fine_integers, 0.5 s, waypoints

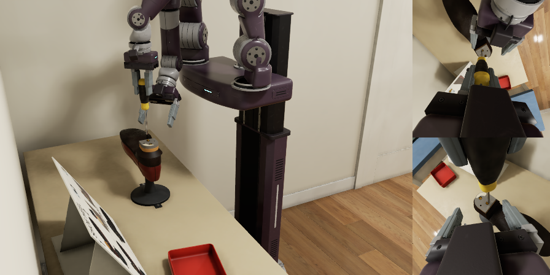R 342 47 278, 54 45 -71, 64 -77 0, 94. L 382 54 392, 0 0 -100, -67 74 0, 29. Base. Camera 897 1265 795, -48 -78 -40, -85 53 -1
34202,4654,27758,-25267,-9170,-10324,9381,38175,5388,39236,-11322,29281,49,2858,0,0,0

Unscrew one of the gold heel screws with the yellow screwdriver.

34241,4618,27776,-25268,-9171,-10322,9381,38103,5405,39261,2082,31334,53,0,7,7,0
